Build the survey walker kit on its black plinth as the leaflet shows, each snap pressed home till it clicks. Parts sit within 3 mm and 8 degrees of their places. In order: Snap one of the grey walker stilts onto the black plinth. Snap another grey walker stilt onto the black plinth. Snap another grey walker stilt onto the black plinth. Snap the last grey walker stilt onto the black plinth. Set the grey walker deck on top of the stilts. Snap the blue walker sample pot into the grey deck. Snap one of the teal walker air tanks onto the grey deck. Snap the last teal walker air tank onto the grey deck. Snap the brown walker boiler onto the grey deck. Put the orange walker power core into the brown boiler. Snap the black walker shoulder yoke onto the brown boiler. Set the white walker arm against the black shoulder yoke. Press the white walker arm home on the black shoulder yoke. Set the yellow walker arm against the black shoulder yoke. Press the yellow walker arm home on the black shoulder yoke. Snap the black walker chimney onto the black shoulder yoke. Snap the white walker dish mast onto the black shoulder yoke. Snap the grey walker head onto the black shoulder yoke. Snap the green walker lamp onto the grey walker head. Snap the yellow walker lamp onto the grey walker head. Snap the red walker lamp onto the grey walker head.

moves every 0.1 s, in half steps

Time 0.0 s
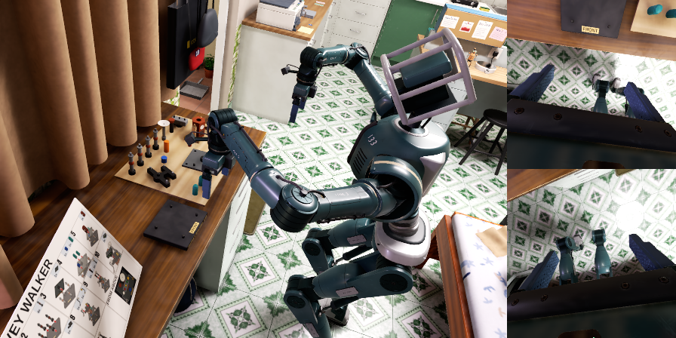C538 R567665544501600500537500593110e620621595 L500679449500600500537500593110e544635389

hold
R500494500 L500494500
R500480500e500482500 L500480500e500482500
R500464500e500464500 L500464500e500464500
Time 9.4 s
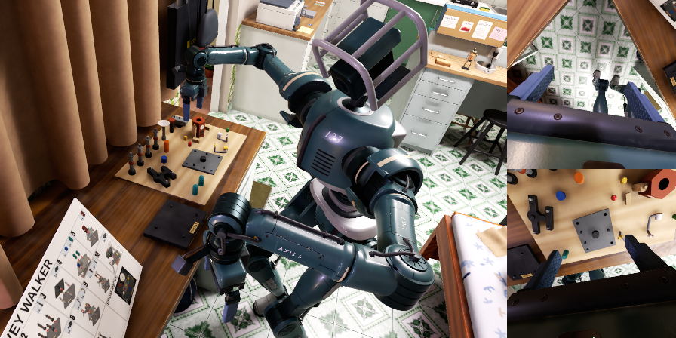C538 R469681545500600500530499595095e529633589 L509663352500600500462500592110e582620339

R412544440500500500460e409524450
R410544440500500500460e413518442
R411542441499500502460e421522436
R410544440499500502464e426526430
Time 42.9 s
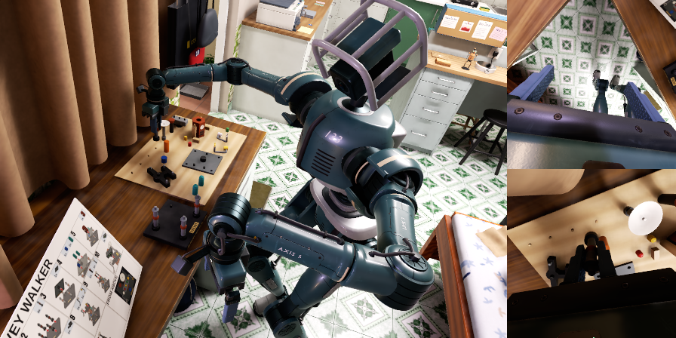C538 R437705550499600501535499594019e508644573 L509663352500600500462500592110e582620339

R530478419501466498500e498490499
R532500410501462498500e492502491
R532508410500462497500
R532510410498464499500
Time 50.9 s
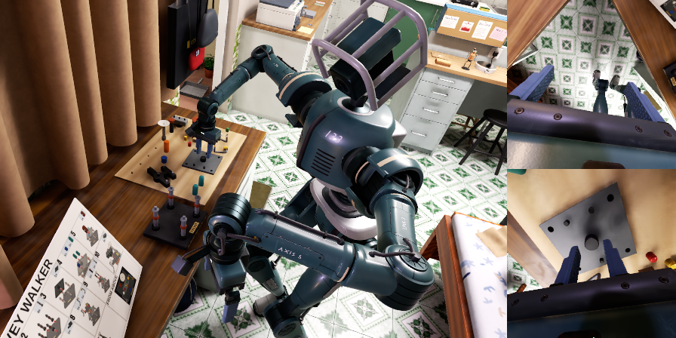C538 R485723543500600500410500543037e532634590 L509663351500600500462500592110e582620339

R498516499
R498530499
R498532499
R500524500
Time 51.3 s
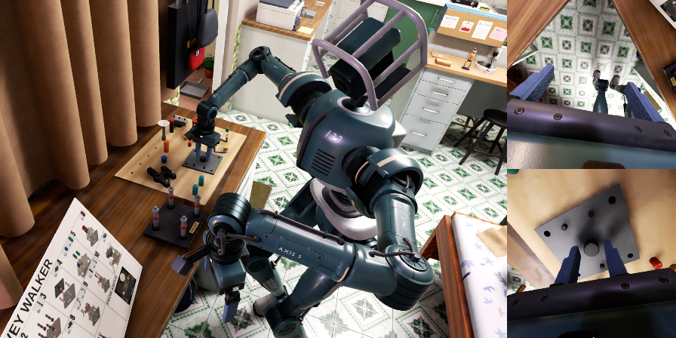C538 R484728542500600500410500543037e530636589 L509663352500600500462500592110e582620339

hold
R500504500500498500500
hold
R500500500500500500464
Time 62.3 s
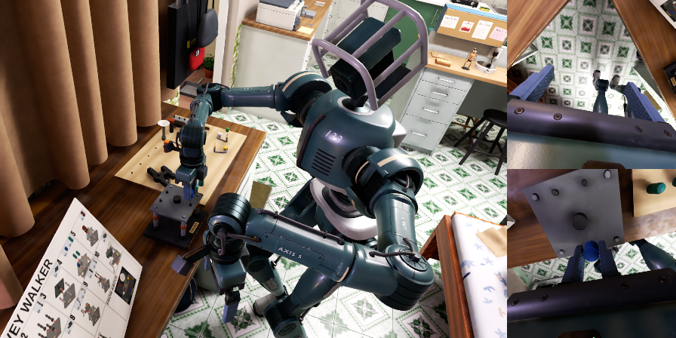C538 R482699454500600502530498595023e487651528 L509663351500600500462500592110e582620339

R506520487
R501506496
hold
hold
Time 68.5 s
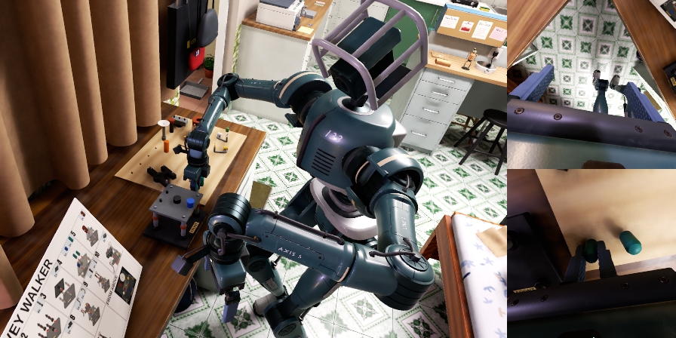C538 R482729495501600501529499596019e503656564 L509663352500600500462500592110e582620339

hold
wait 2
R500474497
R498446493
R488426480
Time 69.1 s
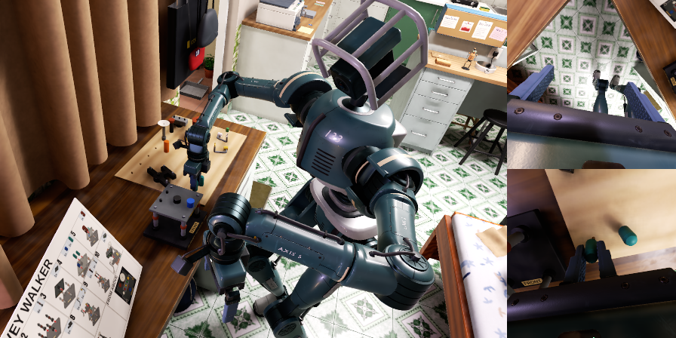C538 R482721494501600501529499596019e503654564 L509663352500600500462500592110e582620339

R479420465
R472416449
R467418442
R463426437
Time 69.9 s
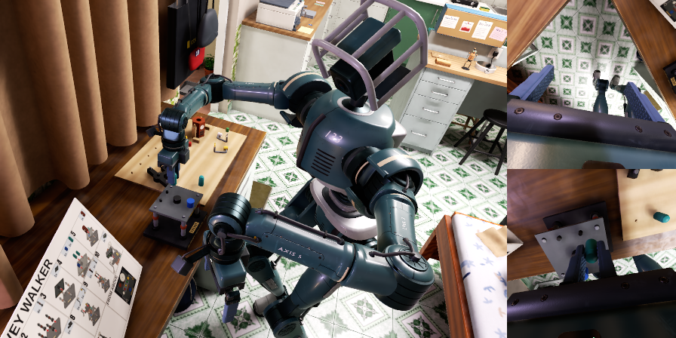C538 R466694465501600501529498596019e488647538 L509663352500600500462500592110e582620339

R458508422
R468522444
R481528466497500500500
R490520487
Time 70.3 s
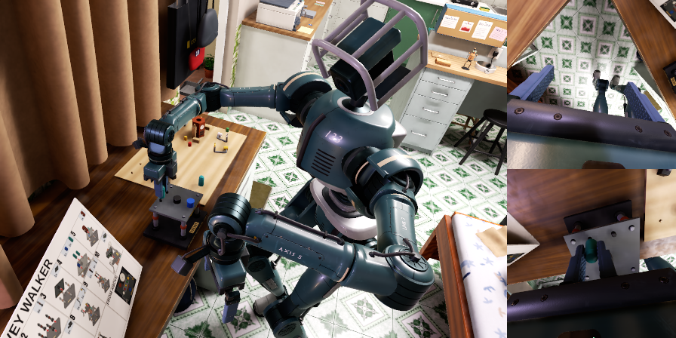C538 R460698454502600500529499596019e486648524 L509663351500600500462500592110e582620339

R495508496
hold
hold
R502504501502500501500
R502506501
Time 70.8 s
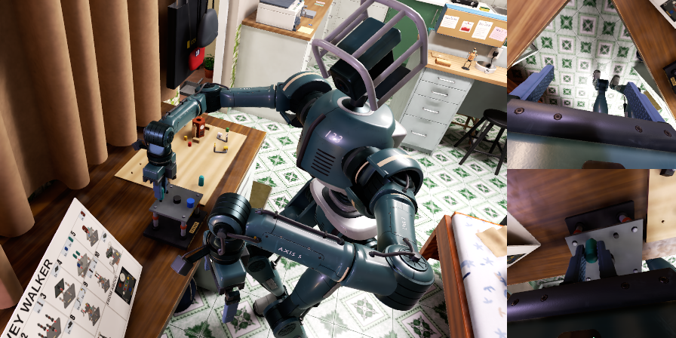C538 R459699454501600500529499596019e486649524 L509663352500600500462500592110e582620339

R500508500
R498510499
R500514500
R500518500
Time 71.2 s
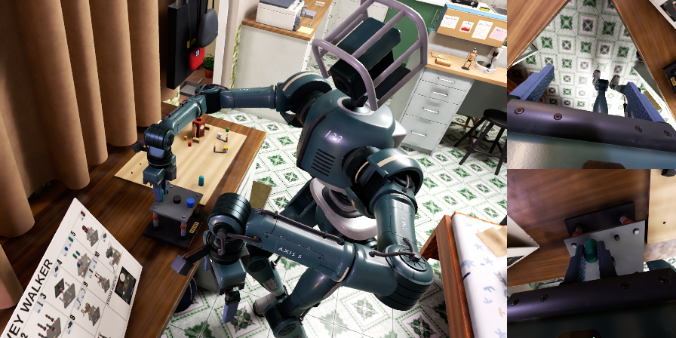C538 R459701454501600501529499596019e486650524 L509663352500600500462500592110e582620339

R500514500
hold
hold
R500514500
R500520500
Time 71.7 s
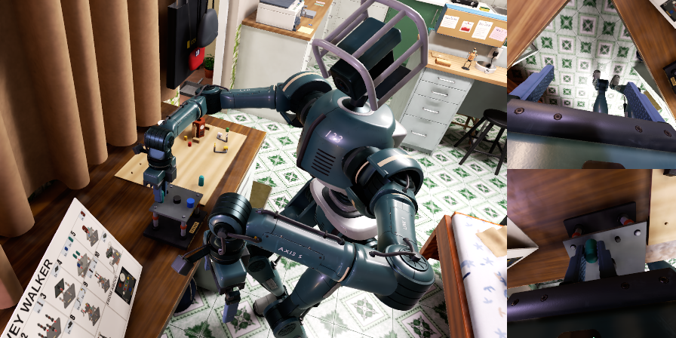C538 R459702454500600501529499596019e486650524 L509663352500600500462500592110e582620339

R500524500
R500526500
R500518500
R500508500
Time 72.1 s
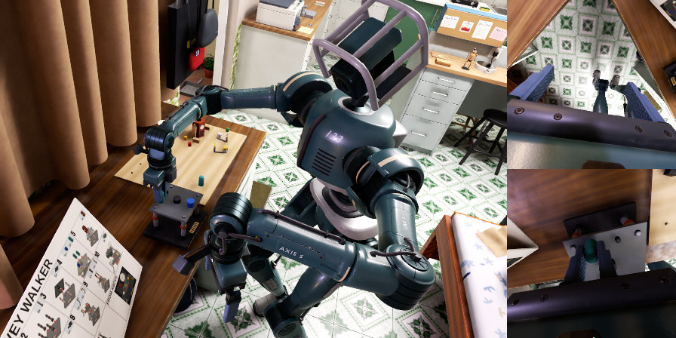C538 R459702454500600501529499596019e486651523 L509663352500600500462500592110e582620339

R500500500
R500492500
hold
R500494500
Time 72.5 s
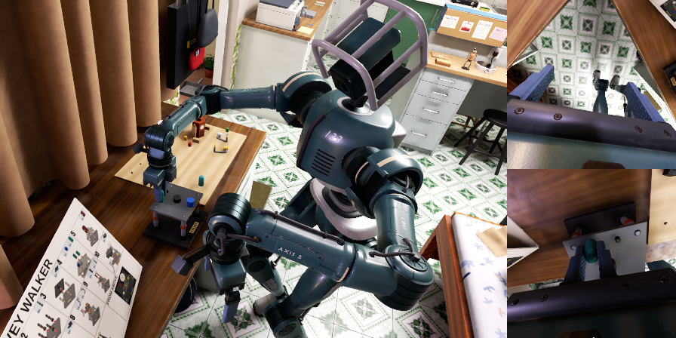C538 R459702454500600501529499596019e486650524 L509663351500600500462500592110e582620339

hold
R500498500
hold
R500502500
R500508500500500500510
R500506500500500500507
R500502500
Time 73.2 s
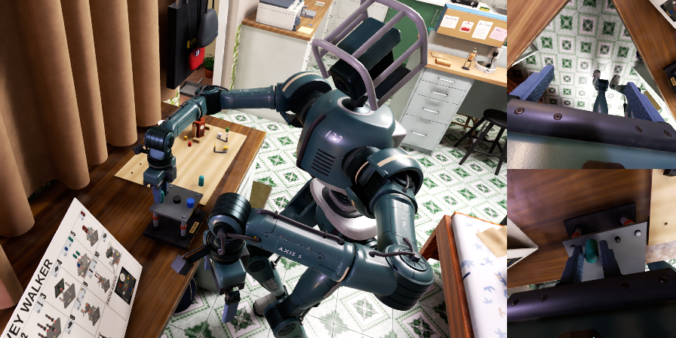C538 R459702454500600501529499596026e486651524 L509663352500600500462500592110e582620339

hold
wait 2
R500474500e496478502
R502446504e493468502
R507428516
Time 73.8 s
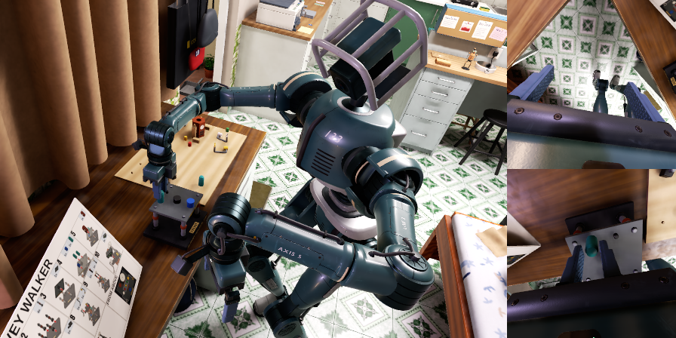C538 R459697454500600501529499596026e486647524 L509663352500600500462500592110e582620339

R516436534500500500506
R528476558
R540524578501498498500
R544550589
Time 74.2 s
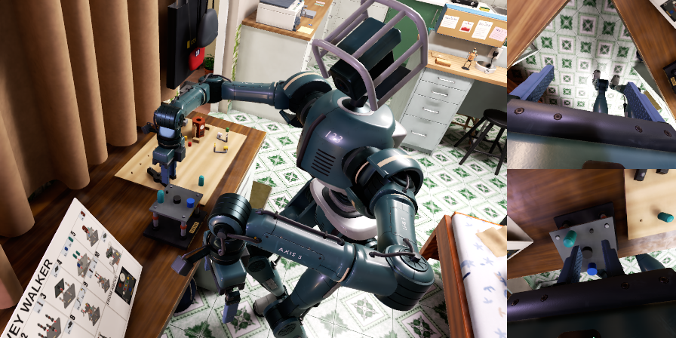C538 R465691466500600500529500596032e487646537 L509663351500600500462500592110e582620339

R544554589
R545554588
R543554586
R543556586e549496583
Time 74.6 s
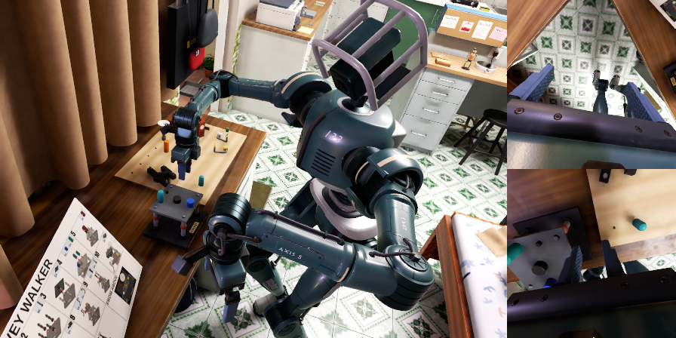C538 R475703485501600501528499596032e496650557 L509663352500600500462500592110e582620339

R542556582e551492577
R540554581
R538548574
R529538559502498501500
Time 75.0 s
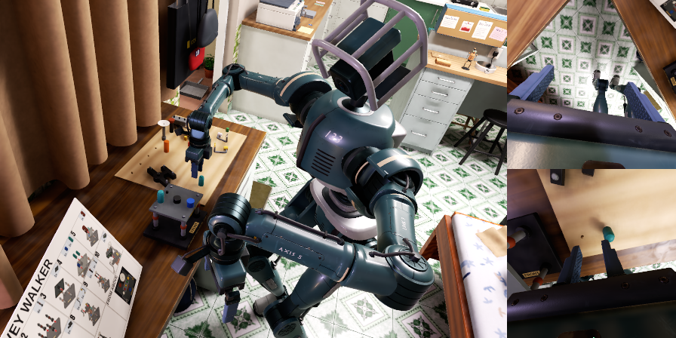C538 R483714502501600501528499596032e507648572 L509663352500600500462500592110e582620339

R520528542
R511516522
hold
hold
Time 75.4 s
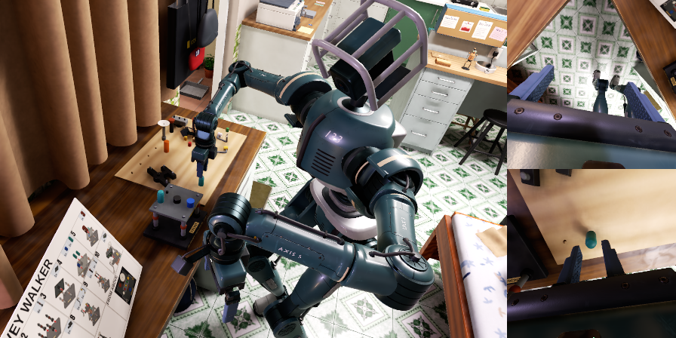C538 R486718508500600501527499596032e512647576 L509663352500600500462500592110e582620339

hold
hold
R500524500
R500548500498500499500
R500550500
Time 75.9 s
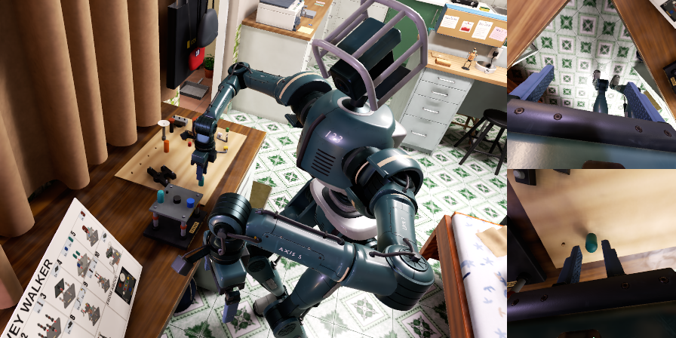C538 R486723508501600501527499596032e511649575 L509663352500600500462500592110e582620339

R500538500
R501522498
hold
R500500500
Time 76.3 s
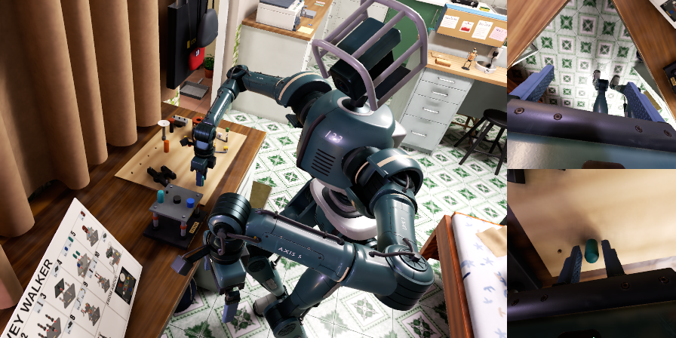C538 R486729508501600501527499596032e511651575 L509663352500600500462500592110e582620339

R500498500500500500468
hold
hold
hold
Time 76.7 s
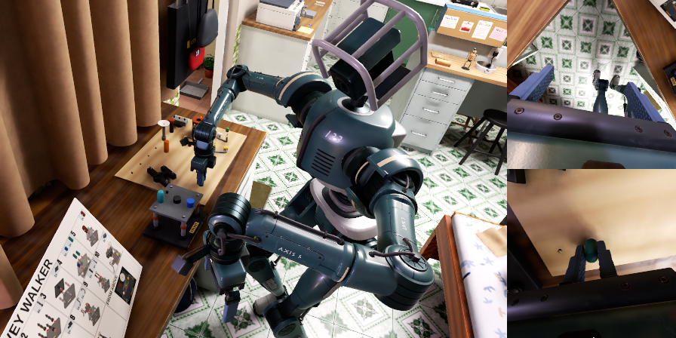C538 R486728508501600501527499596019e511651575 L509663352500600500462500592110e582620339

hold
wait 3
R498476499
R495450493
R484434472
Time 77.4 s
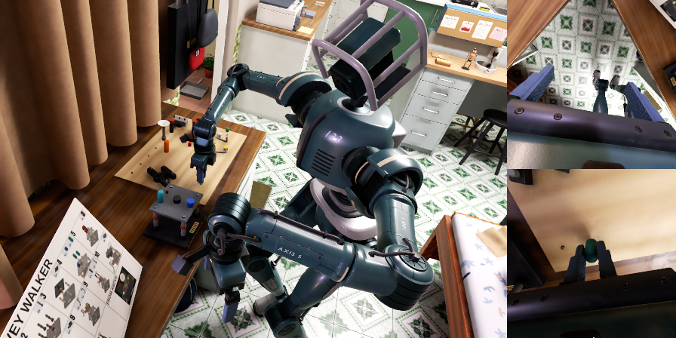C538 R486723507501600500527499596019e511649575 L509663352500600500462500592110e582620339

R473430450
R465432436
R460436429e447496439
R458440425500502500500
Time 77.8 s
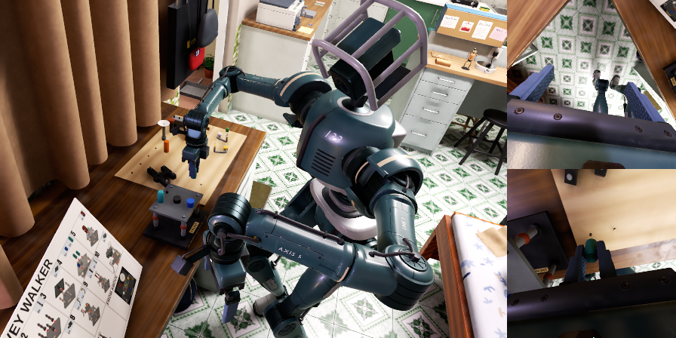C538 R479709494501600501527499596019e502649565 L509663352500600500462500592110e582620339

R456442424
R458450422
R457458419
R456474421500500500500
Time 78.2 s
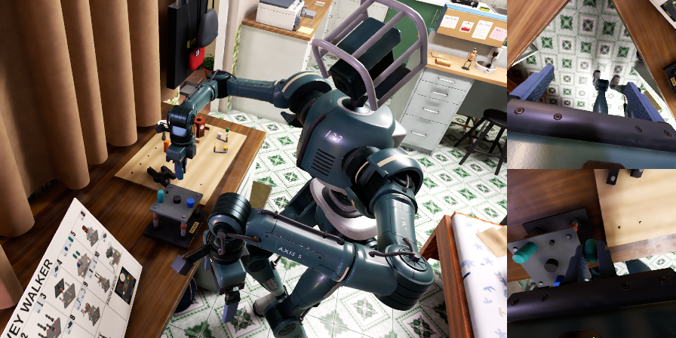C538 R469698477501600501528499596019e492648548 L509663352500600500462500592110e582620339

R458490425
R470508442
R481518466
R491516485
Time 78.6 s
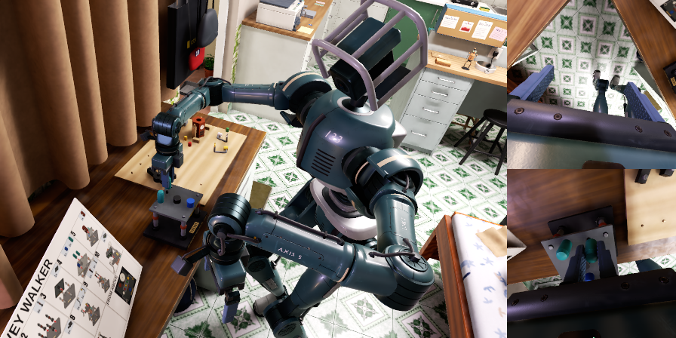C538 R463698465501600501528498596019e487649535 L509663351500600500462500592110e582620339

hold
hold
hold
R499502502498500499500
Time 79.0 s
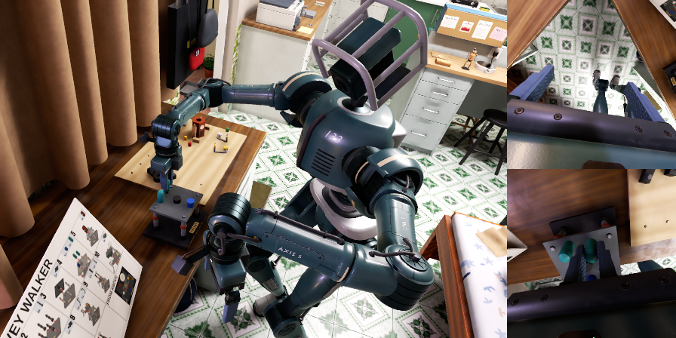C538 R462699464501600501528499596019e487649534 L509663352500600500462500592110e582620339

R500504500
R500506500
R500508500
R500514500
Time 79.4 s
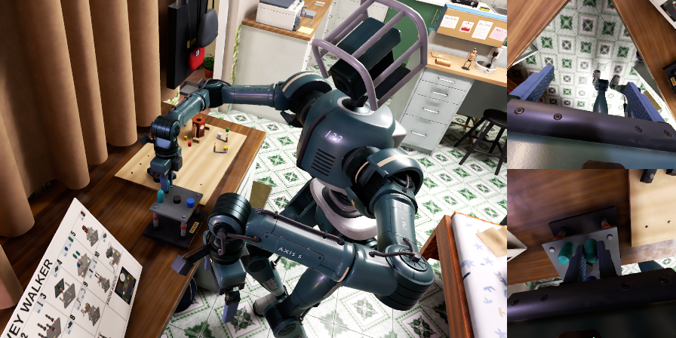C538 R462700464502600500528499596019e488650534 L509663352500600500462500592110e582620339

R500518500
R502518501
hold
hold
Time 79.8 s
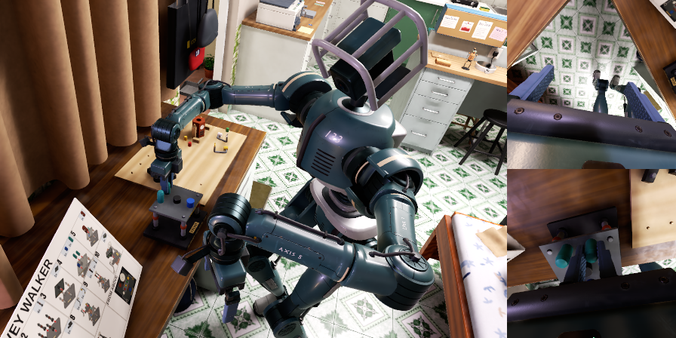C538 R462702464502600500528499596019e488651534 L509663351500600500462500592110e582620339

hold
hold
R498510499
R498516499
R500522500
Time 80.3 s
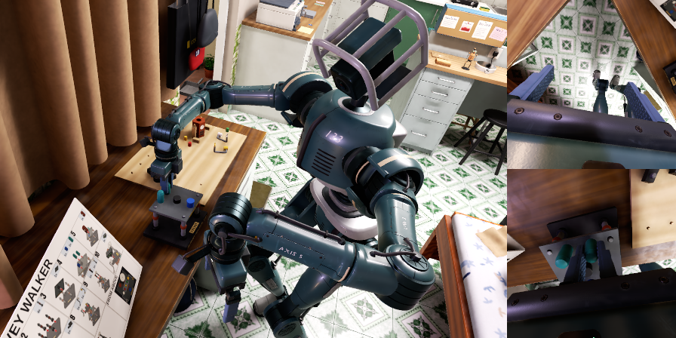C538 R462702464501600500528499596019e488651534 L509663352499600500462500592110e582620339

R500524500
R500516500
R500508500
R500498500
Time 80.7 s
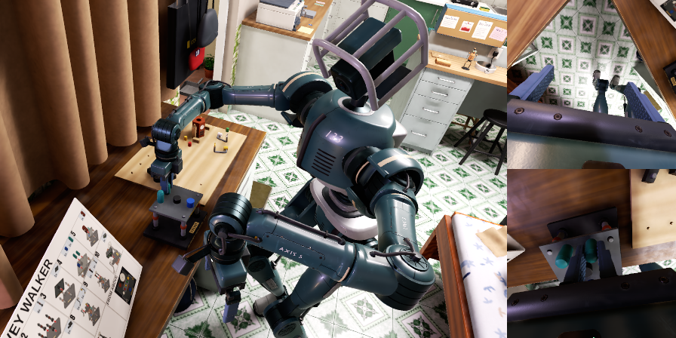C538 R462702464501600501528499596019e488651534 L509663352500600500462500592110e582620339

R500492500
R500490500
hold
hold
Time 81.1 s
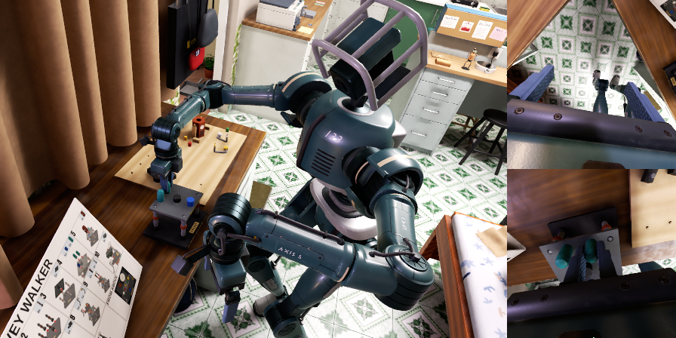C538 R462701464502600500528499596019e488651534 L509663351500600500462500592110e582620339

hold
R500504500e499492502
R500506500500500500510e500496503
R500504500500500500507
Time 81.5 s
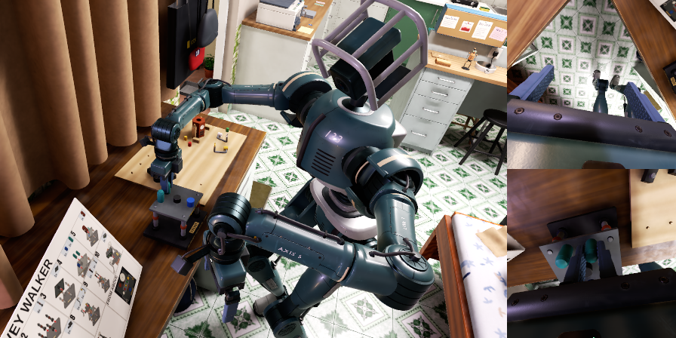C538 R462702464501600501528499596019e488650534 L509663352500600500462500592110e582620339

R500502500
hold
hold
hold
R500472500
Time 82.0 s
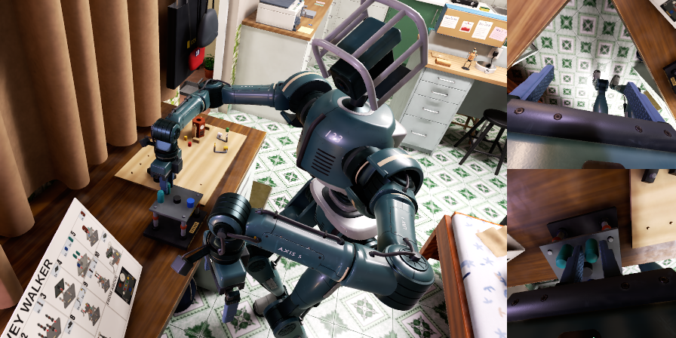C538 R463702464502600501528499596026e488649534 L509663352500600500462500592110e582620339

R500444503
R501426518500496500500
R504428539500490500538
R506460569500484500500
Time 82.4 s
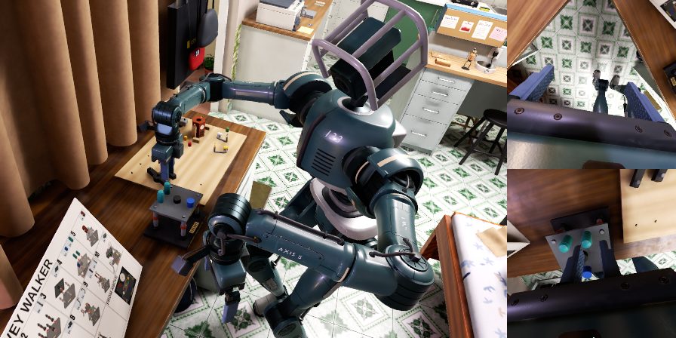C538 R463688468501600500525499597026e488645538 L509663351500600500462500592110e582620339

R509498597500478500500
R510520611500474500500e542496601
R509522610502474501500e547490595
R509522607502474501500
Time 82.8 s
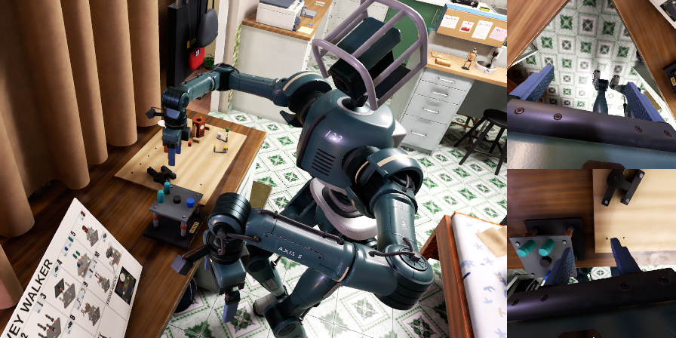C538 R465690491501600500507500600063e496643558 L509663352500600500462500592110e582620339

R510522608500474500500
R510522611501474498500
R509522610501474498500
R509522607500474500500
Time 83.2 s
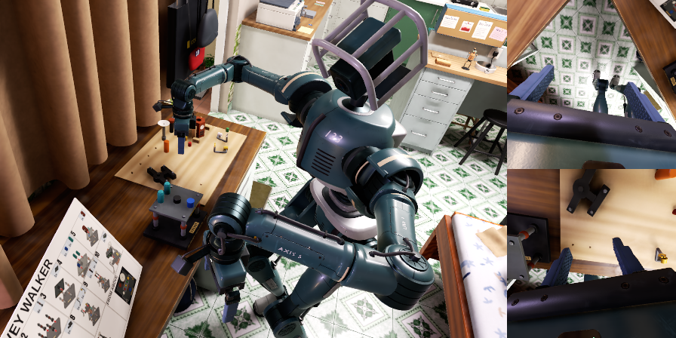C538 R467695517501600500485500599064e514640579 L509663352500600500462500592110e582620339

R509520607500474500500
R510520608502474501500
R510522608502474501500
R509522610500474500500
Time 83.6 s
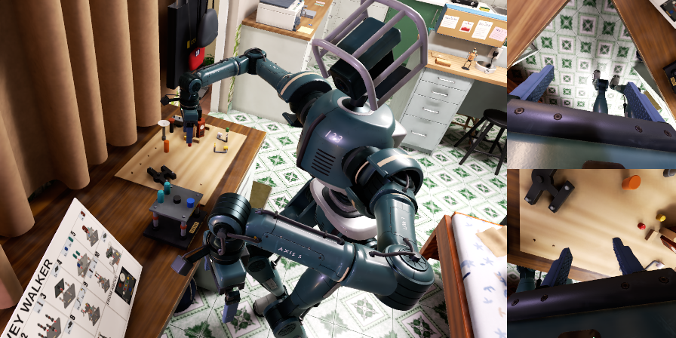C538 R469699538500600500468500595064e525636587 L509663352500600500462500592110e582620339

R509520607500474500500
R510520608502474501500
R509522610502474501500
R509522610500474500500
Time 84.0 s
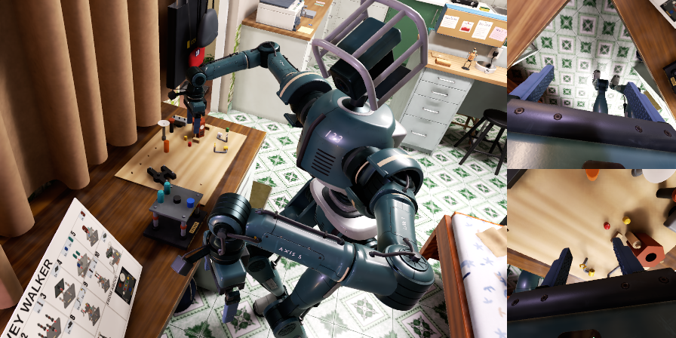C538 R471704562500600500451500587064e537630592 L509663352500600500462500592110e582620339

R509520607500474500500e535488510
R510520603500474500500
R507520596502476501500
R507518577503482500500
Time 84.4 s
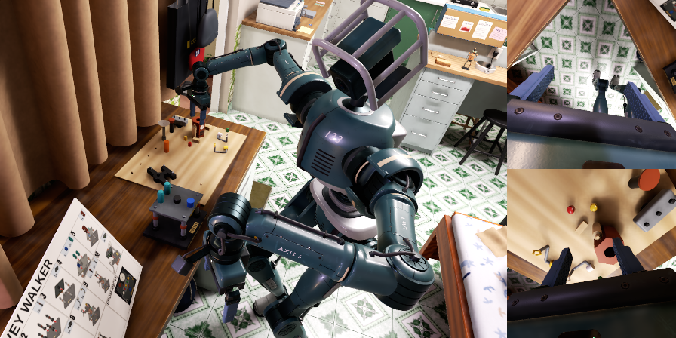C538 R473708584500600500435500576064e543627594 L509663352500600500462500592110e582620339

R503514554501486498500
R501508527
R501502508
R500500500502500501500
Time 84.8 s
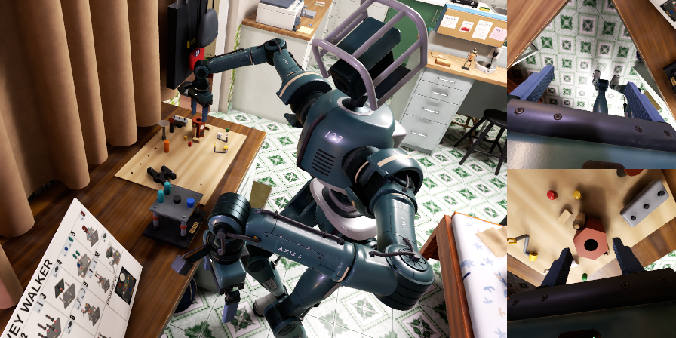C538 R474710592501600500431501572064e543627594 L509663352500600500462500592110e582620339

hold
R501500498
hold
R500504500
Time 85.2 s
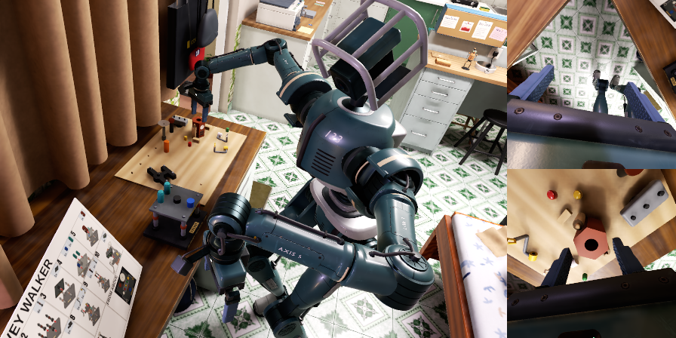C538 R474710592500600501431500572064e543627594 L509663352500600500462500592110e582620339

R500524500
R501544498
R501546498
R500536500
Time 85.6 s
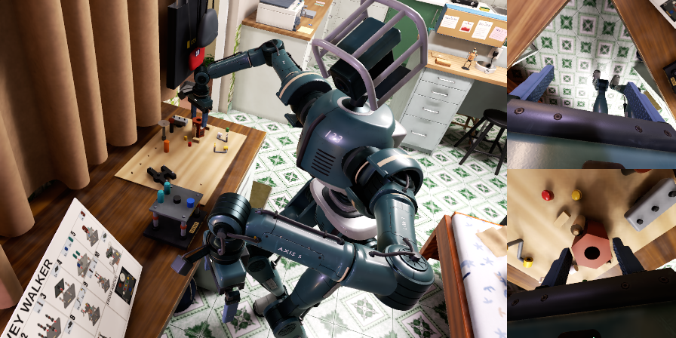C538 R474717591501600501431500572064e541629593 L509663352500600500462500592110e582620339

R500520500
hold
hold
R500500500500500500460
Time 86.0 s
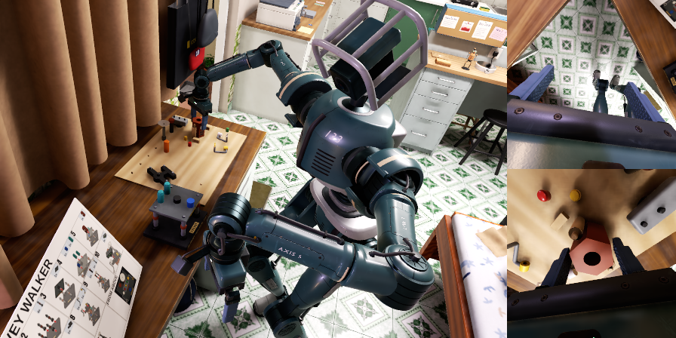C538 R474720591500600501431500572064e540629593 L509663352500600500462500592110e582620339

R500500500498500499460
R500500500498500499460
R500500500500500500460
R500500500500500500490
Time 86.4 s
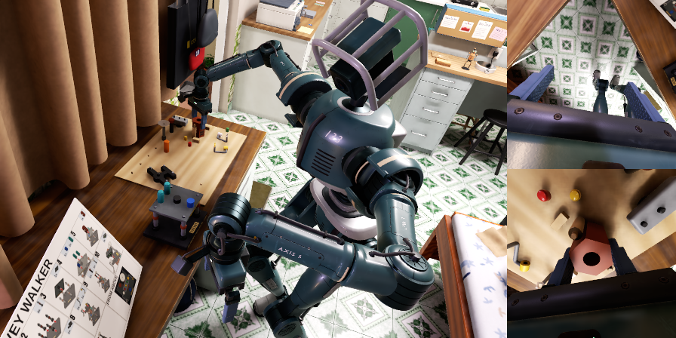C538 R474720591501600501431500572052e540629593 L509663352500600500462500592110e582620339

R500500500500500500490
R500500500500500500490
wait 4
R507490498
R515480494
R521474494
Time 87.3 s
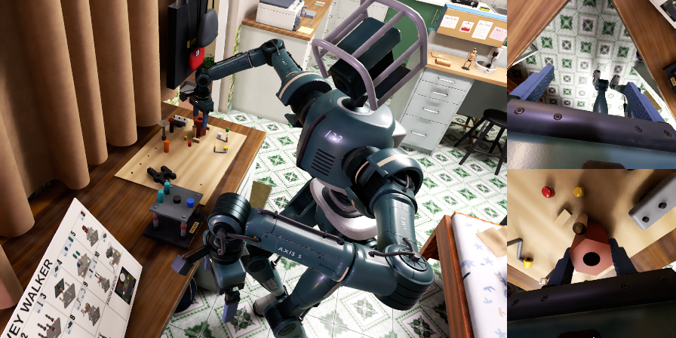C538 R476717591501600501431500572051e542628593 L509663352500600500462500592110e582620339

R521472494
R519474495
R519474495
R521474494
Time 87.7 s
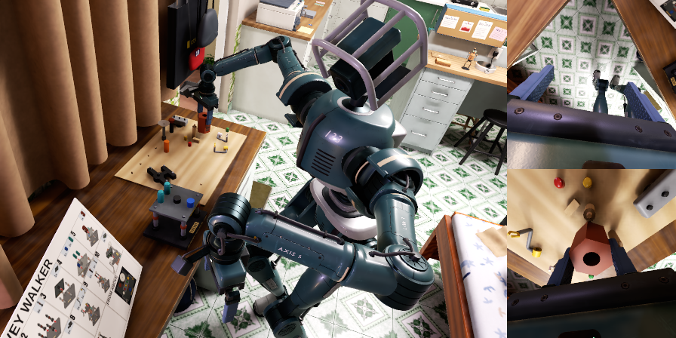C538 R480712590501600500431500572051e547625594 L509663352500600500462500592110e582620339

R521476494e527494504
R513486497
hold
R500500500
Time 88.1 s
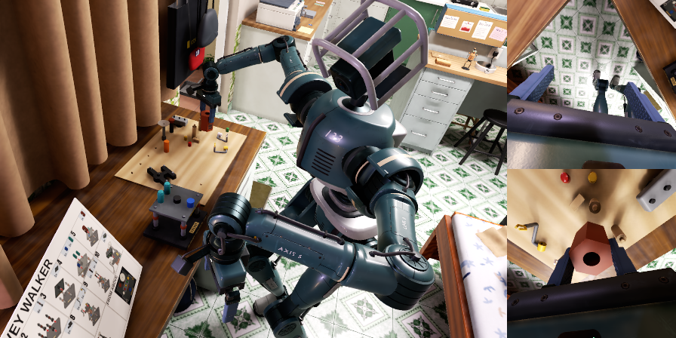C538 R483709589501600500431500572051e551624595 L509663352500600500462500592110e582620339

hold
R500496500
R500474497
R500452490500498500500
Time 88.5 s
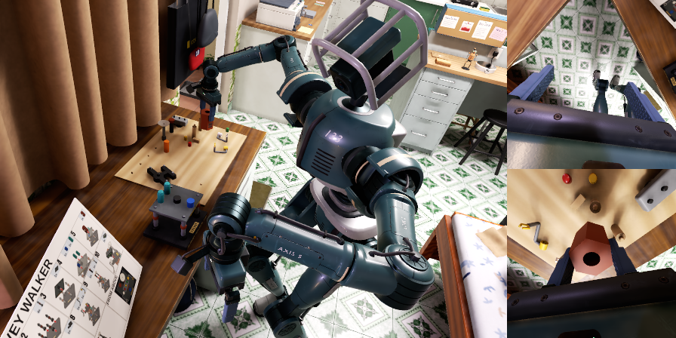C538 R483704588501600500430500572051e552623595 L509663352500600500462500592110e582620339

R499444460500496500500
R495452427500492500500
R493466407500488500500
R492476398500488500500
